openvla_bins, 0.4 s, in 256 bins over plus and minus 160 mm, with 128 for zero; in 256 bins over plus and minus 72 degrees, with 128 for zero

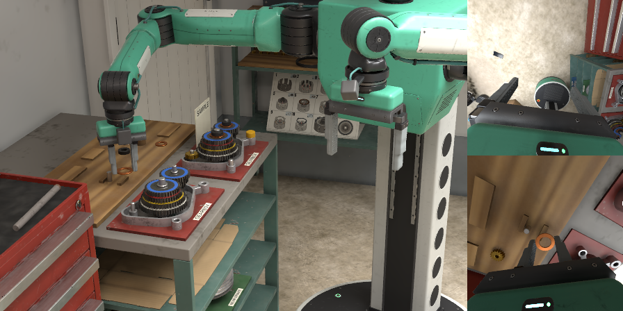R -267 28 1899, 2 91 41, 95 -14 28, 39. L 219 -2 1307, 3 91 40, -81 -21 55, 110. Base. Camera 836, -3 -92 -40

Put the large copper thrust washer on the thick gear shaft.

160 115 72 128 128 128 68 128 128 128 128 128 128 255 128 128 128
